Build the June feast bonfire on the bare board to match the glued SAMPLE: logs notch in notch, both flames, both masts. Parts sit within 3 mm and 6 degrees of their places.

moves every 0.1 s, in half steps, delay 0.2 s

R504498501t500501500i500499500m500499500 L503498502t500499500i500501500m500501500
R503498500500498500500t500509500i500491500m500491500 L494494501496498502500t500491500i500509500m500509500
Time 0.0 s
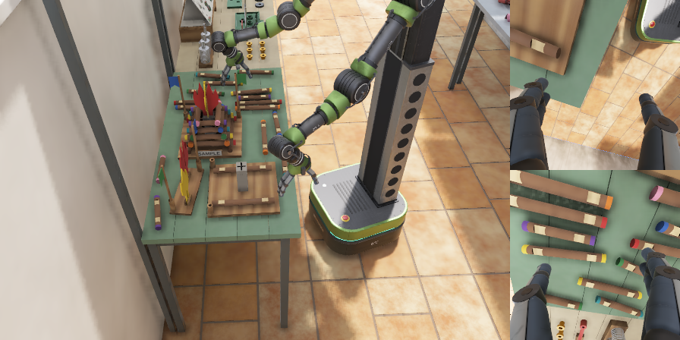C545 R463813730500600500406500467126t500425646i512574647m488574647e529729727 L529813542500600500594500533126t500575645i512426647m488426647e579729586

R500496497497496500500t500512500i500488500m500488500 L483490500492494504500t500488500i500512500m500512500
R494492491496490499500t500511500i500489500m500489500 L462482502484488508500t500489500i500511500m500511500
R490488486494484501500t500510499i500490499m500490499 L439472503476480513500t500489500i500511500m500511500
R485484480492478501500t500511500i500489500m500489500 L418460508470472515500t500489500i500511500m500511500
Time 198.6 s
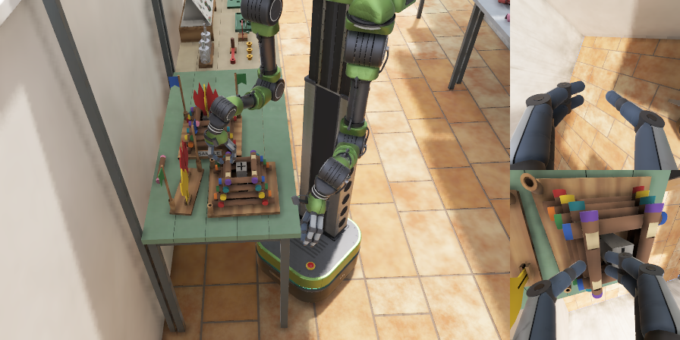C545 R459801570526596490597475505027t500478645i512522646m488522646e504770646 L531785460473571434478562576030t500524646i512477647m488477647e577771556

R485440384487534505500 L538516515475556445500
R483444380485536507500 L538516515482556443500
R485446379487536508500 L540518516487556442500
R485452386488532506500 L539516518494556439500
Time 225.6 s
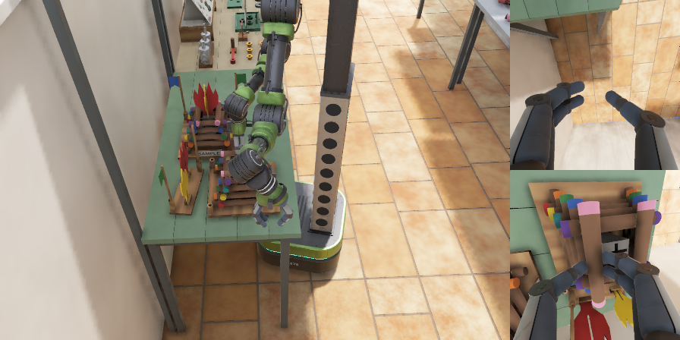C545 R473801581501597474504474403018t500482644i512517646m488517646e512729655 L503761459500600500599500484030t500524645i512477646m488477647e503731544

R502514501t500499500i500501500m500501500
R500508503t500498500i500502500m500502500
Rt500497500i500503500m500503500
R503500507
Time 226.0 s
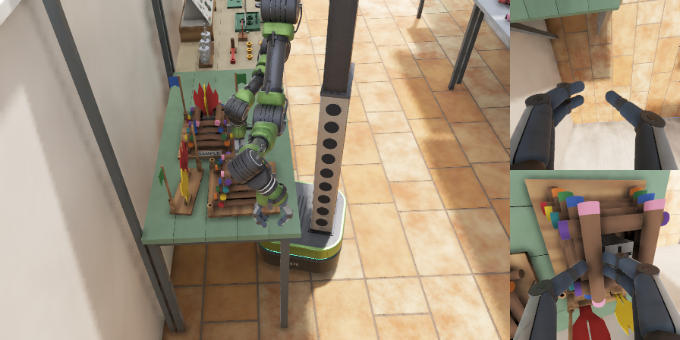C545 R473804580502597474505474404020t500481645i512518646m488518646e512728654 L503761459500600500599500484030t500524645i512477646m488477647e503731544

R503498507t500499500
R503486507t500501500
R502470504499500502500 L499498504
R495452507496498502500 L492500514
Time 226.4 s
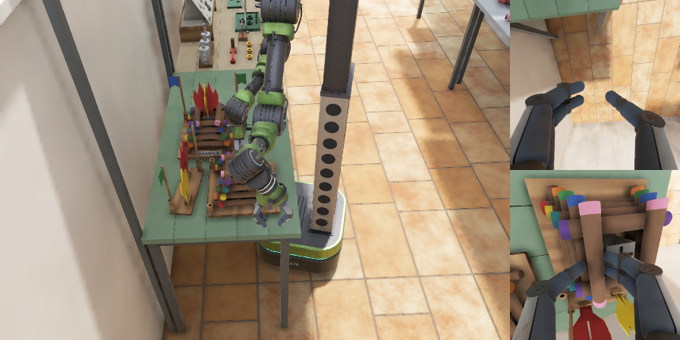C545 R473805581501597474505474404026t500478644i512521646m488521647e512729655 L503761459500600500599500484030t500524645i512477646m488477647e503731544

R487440511492496504500t500498500i500501500m500501500 L483502527498500499500
R469432522489486509500t500497501i500502500m500502500 L467504550490498500500
R451430534485476514500 L452506571477494501500
R436430545490466515500t500498501 L436510594464488506500
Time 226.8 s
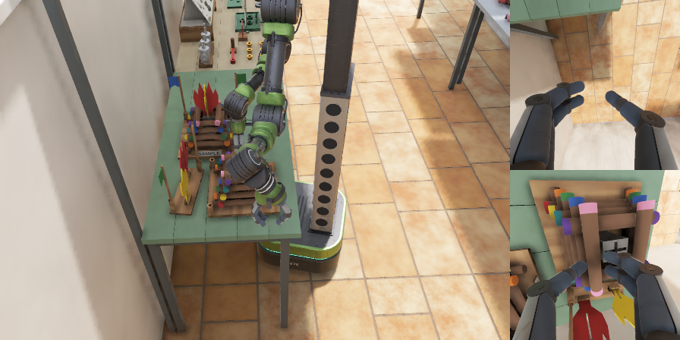C545 R472798581501596472506472404025t500479644i512521646m488521647e513731657 L502761461500600499599500484030t500524645i512477646m488477647e502732545

R429432552497462515500 L429512607452482512500
R425436554508460513500 L426514612447474523500
R427440554515462510500 L428514608446468535500
R429444555520462507500 L435512598453460545500
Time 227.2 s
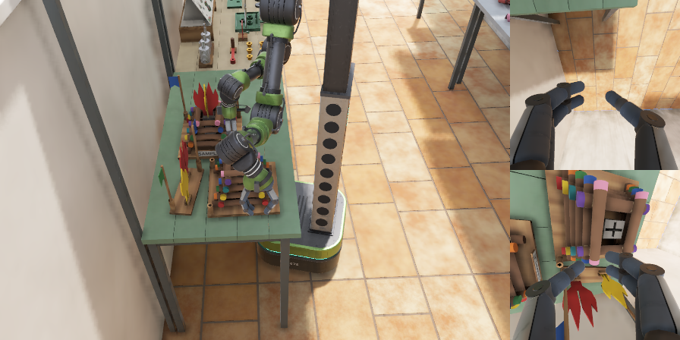C545 R462786588499594466525467409030t500476645i512523646m488523647e512736665 L491763475498598480600500490030t500524645i512477646m488477647e501743563

R432444555523462506500 L442512589461456555500
R432444557525464503500 L450512577472452561500
R432442562527466500500 L459510569481450565500t500501500
R432440567526464499500 L463508559490450566500t500495499i500504499m500505499
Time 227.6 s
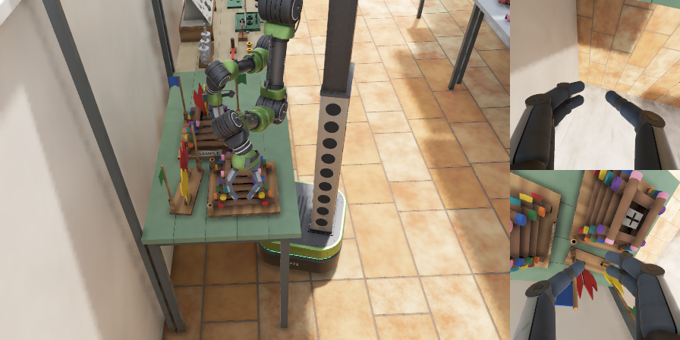C545 R449776598501597476548478415030t500476646i512523646m488523647e507734665 L478765492484585449597524509030t500524645i512477646m488477647e507752587

R432440572523464499500 L466508554497448567500t500498500i500502500m500502500
R434440576516462502500 L468506548502446566500t500494499i500505499m500505499
R437438578511460505500 L472504546511446564500t500501500i500499500m500499500
R438436584509458509500 L474504543518446562500t500501501i500500501
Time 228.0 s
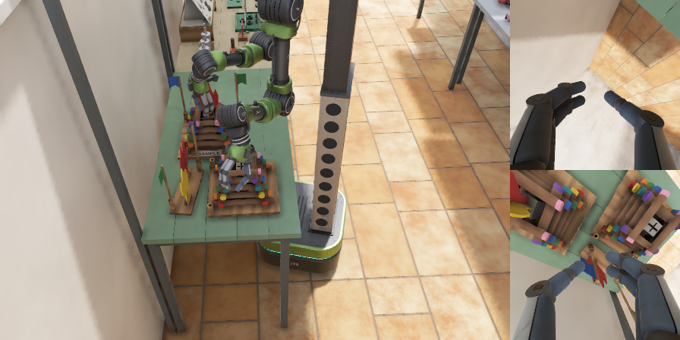C545 R436766609505599491566490425030t500476646i512523646m488523647e500730664 L470767503471570435573560532025t500521645i512479646m488479646e514753601

R441436586507462510500 L475504541524446559500i500499501m500499501
R446440582506468509500 L475504539529444555500
R454448575504476505500 L473504537536444553500
R465460559502484504500 L472504539541446549500
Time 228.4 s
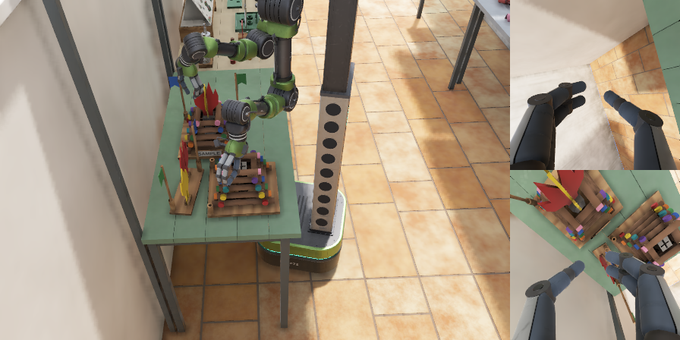C545 R424754623503600498582496443030t500476646i512523646m488523647e496731669 L465768510469564430532577556025t500522645i512479647m488479646e517753607

R477470543 L472504539548446544500
R490482525 L470502542551446539500
L467502543557448533500
L464504548560448526500
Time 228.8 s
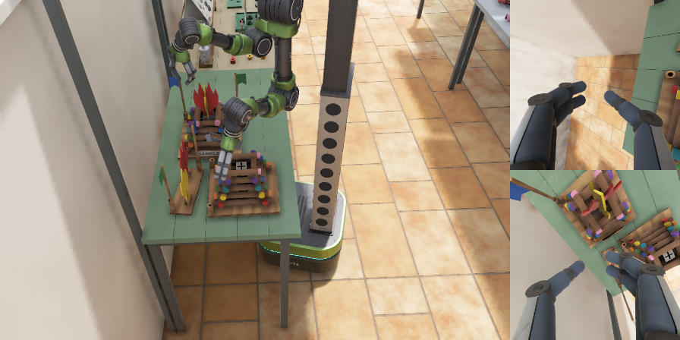C545 R417747634500600500588500453030t500476646i512523646m488523647e493731673 L459769517472571436487564576025t500522646i512479647m488479647e517753608

L460504553565450519500
L453506560566450510500
L447506568567452499500
L438508576566454486500
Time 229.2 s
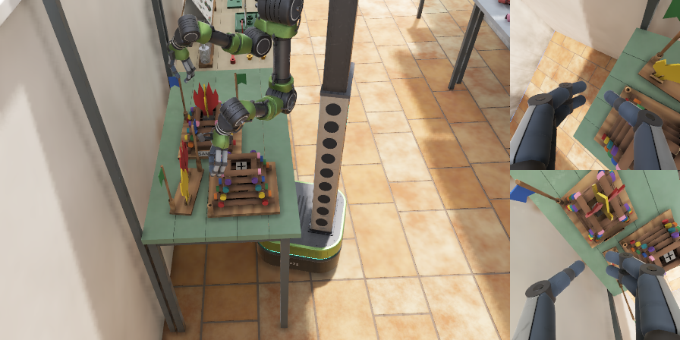C545 R416746636500600500588500453030t500476646i512523646m488523647e492731674 L452770525476586455452530583025t500522646i512479647m488479647e515753603

L431512586563456474500
L424514593557456462500
L422516599547456455500
L423516602533446467500
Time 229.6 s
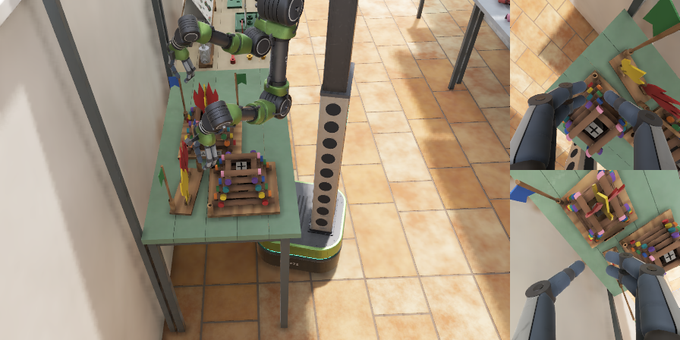C545 R416746636500600500588500453030t500476646i512523646m488523647e492731674 L440773541493599492428501569025t500522646i512479647m488479647e506752593

L424518603518436481500
L426520604509430494500
L430520602504434498500
L437522592502450501500
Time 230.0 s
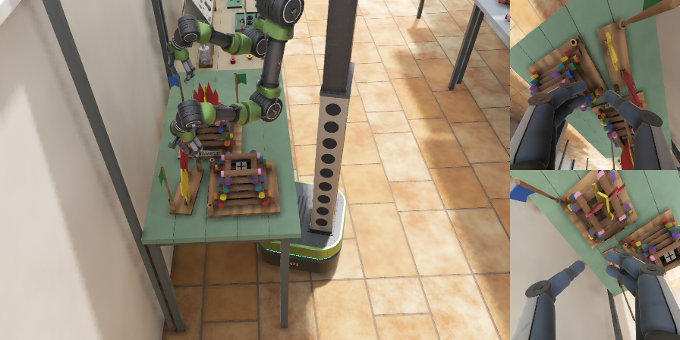C545 R416746635500600500588500453030t500476646i512523646m488523647e492731674 L426776559512599513410505542025t500522646i512479647m488479647e501752593

L447526578500468503500
L463530552500484503500
L479530529
L494520513
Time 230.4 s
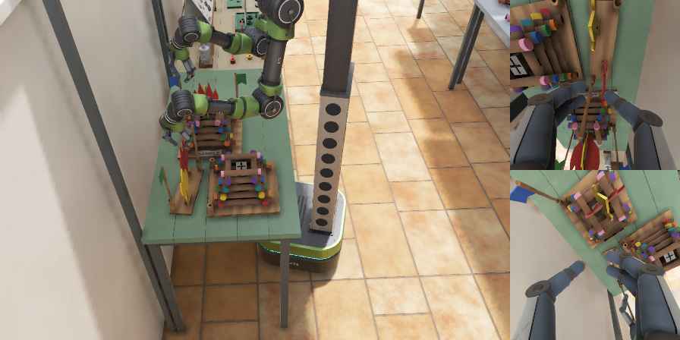C545 R417746636500600500588500453030t500476646i512523646m488523647e492731674 L416780573508598517402506517025t500522646i512479647m488479647e502752597

hold
hold
R503498502 L503498502
hold
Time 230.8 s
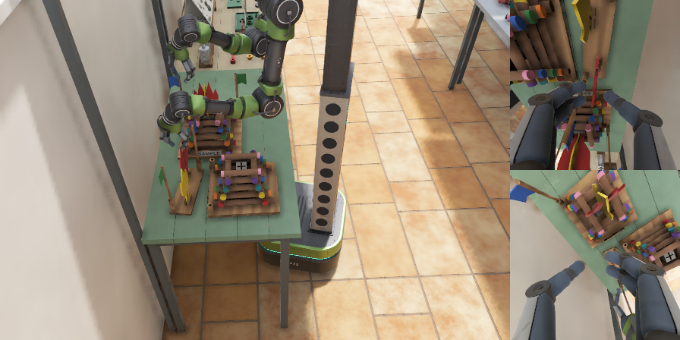C545 R416746635500600500588500453030t500476646i512523646m488523647e492731674 L413784577507598517401505514025t500522646i512479647m488479647e503752598

hold
hold
hold
hold
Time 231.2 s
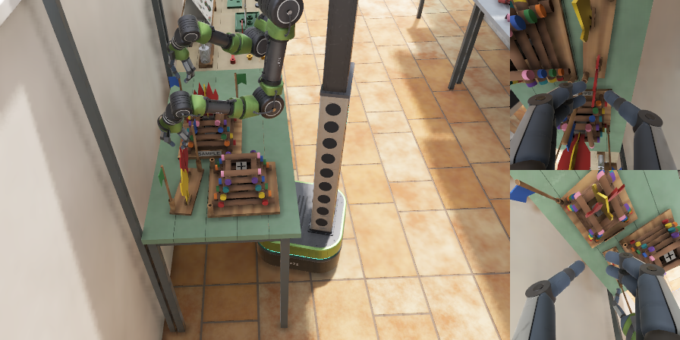C545 R416746636500600500588500453030t500476646i512523646m488523647e492731674 L413784577507598517401505514025t500522646i512479647m488479647e503752598

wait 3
R504498501
hold
hold
L502508501498500499500
L500522503
R503500502 L499544502498498496500
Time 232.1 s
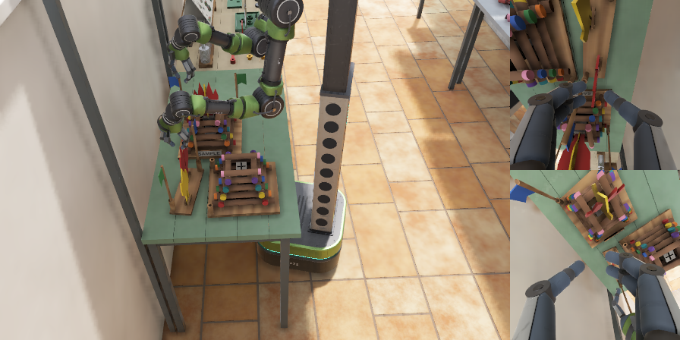C545 R416746635500600500588500453030t500476646i512523646m488523647e492731674 L413784577507598517401505514025t500522646i512479647m488479647e503752598

L499562502499498494500
L499582502
L500592500t500495500i500505500m500505500
L502592501m500506500
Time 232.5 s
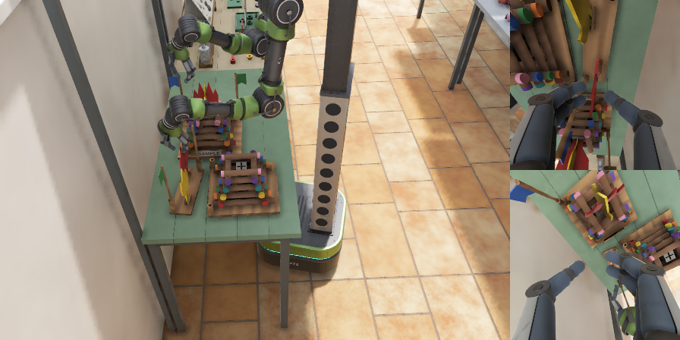C545 R416746635500600500588500453030t500476646i512523646m488523647e492731674 L412791577509598516401507513025t500522646i512479647m488479647e503752598

L503582502t500495500i500505500m500506500
L503562502t500495500i500506500m500506500
L503544502t500495500i500505500m500506500
L503522502t500495500i500506500m500506500
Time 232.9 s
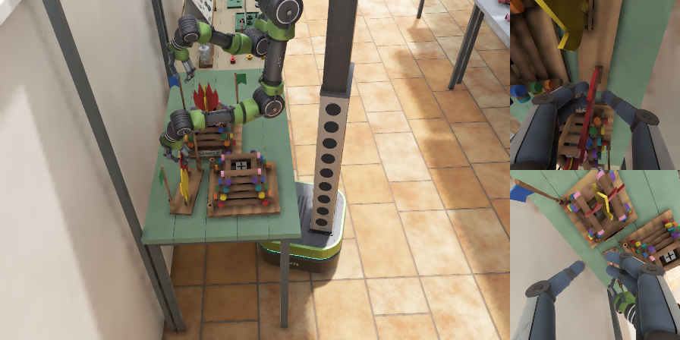C545 R416746635500600500588500453030t500476646i512523646m488523647e492731674 L412809577511598516401508513015t500517646i512484647m488485647e504752599

Lt500495500i500506500m500506500
Lt500495500i500506500m500506500
Lt500494500i500506500m500505500
Lt500495497i500504498m500505497
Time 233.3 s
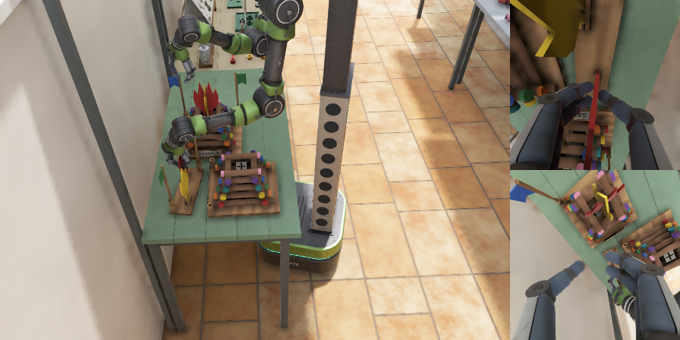C545 R416746635500600500588500453030t500476646i512523646m488523647e492731674 L412813577510598516401508513004t500512646i512490647m488491647e504752599

L503496500t500487493i500510495m500511494
L502486501t500479487i500516491m500517490
L502470501t500478487i500517491m500518490
L504444501m500518491
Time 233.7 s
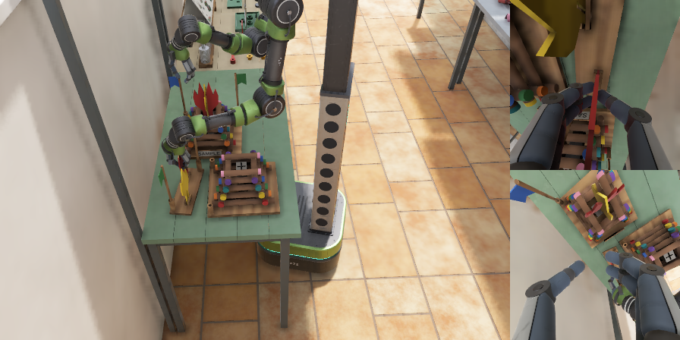C545 R416746635500600500588500453030t500476646i512523646m488523647e492731674 L412813577510598516401508513000t500510645i512492647m488493647e504753599

L511424495t500479489
L530406482500498500500
L552400465501496498500m500519491
L578408452501494498500
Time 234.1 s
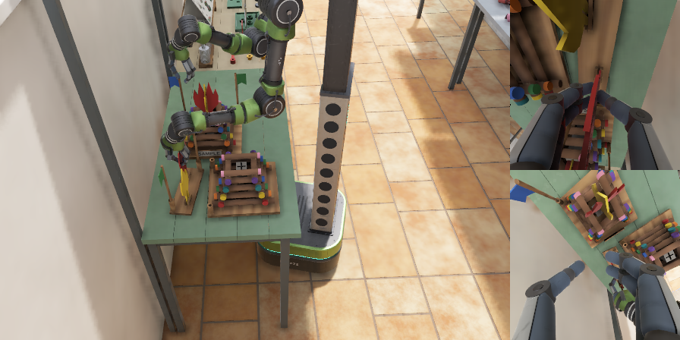C545 R416746635500600500588500453030t500476646i512523646m488523647e492731674 L412805577510598516401508513000t500509644i512493646m488493647e504753599

L595422445502492497500
L609436447502492497500
L615442449502492497500
L619444457501492496500
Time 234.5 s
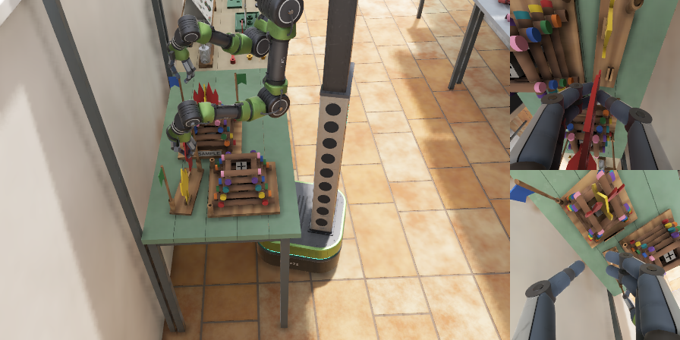C545 R416746635500600500588500453030t500476646i512523646m488523647e492731674 L426788568510598517401508509000t500509644i512493646m488493647e511753601

L623446465501490496500
L625444473502490497500
L625446483502492497500
L623454492502494497500
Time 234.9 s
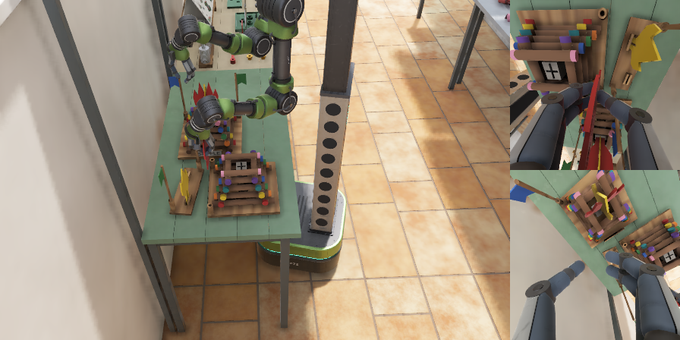C545 R416746635500600500588500453030t500476646i512523646m488523647e492731674 L446778560510598519401509503000t500509644i512493646m488493647e517753606

L615468501502494497500
L594500506
L569530507
L541548507500498497500
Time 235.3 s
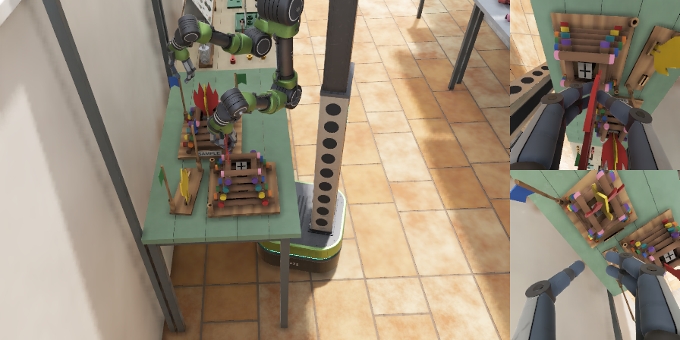C545 R416746635500600500588500453030t500476646i512523646m488523647e492731674 L465771559510597520400510500000t500509644i512493646m488493647e521753612

L521546505
L509530501
hold
hold
